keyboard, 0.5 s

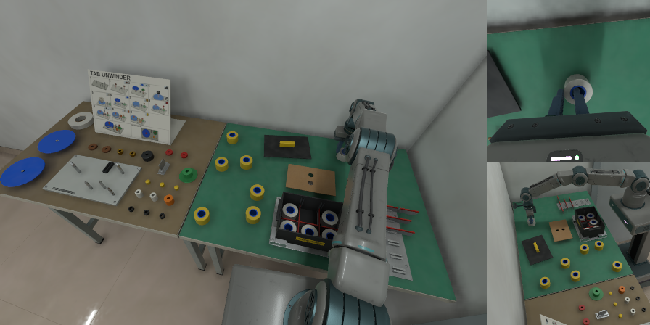R 443 728 691, -1 100 0, 98 1 -22, 19. Base. Camera 1570, 0 76 65, 100 0 0

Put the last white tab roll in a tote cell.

> a14 r59 s19 x1
